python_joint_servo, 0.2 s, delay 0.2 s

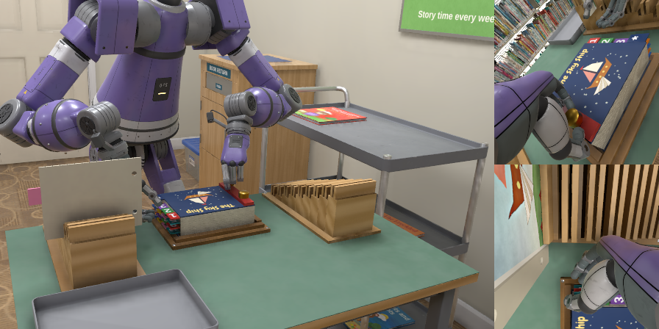R joints 7 40 6 126 50 -84 159, 391 -256 92, 66 57 -50, -38 -32 -87, 27, tips 15 26 124, 21 68 125, 4 68 125, -12 69 122. L joints 50 36 -65 127 23 -70 29, 346 6 71, -1 2 -100, -69 72 2, 18, tips 17 -24 106, 17 -69 108, 7 -44 67, -10 -41 59. Torso joints 456. Base. Camera 1275 -801 538, -70 65 -31, 67 74 4
right.servo_j([0.122, 0.690, 0.102, 2.198, 0.871, -1.462, 2.770])
right.gripper.move(0.027)
right.move_thumb(0.015, 0.026, 0.124)
right.move_index(0.021, 0.068, 0.125)
right.move_middle(0.004, 0.068, 0.125)
right.move_ring(-0.012, 0.069, 0.122)
left.servo_j([0.868, 0.636, -1.131, 2.225, 0.401, -1.230, 0.499])
left.gripper.move(0.018)
left.move_thumb(0.017, -0.024, 0.106)
left.move_index(0.017, -0.069, 0.108)
left.move_middle(0.007, -0.044, 0.067)
left.move_ring(-0.010, -0.041, 0.059)
torso.move(0.456)
base.move(0.000, 0.000, 0.000)

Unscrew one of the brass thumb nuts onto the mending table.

right.servo_j([0.123, 0.691, 0.102, 2.198, 0.871, -1.462, 2.770])
right.gripper.move(0.028)
right.move_index(0.021, 0.069, 0.125)
left.servo_j([1.216, 0.664, -1.305, 1.941, 1.322, -1.031, -0.639])
left.move_middle(0.007, -0.044, 0.074)
left.move_ring(-0.010, -0.040, 0.065)
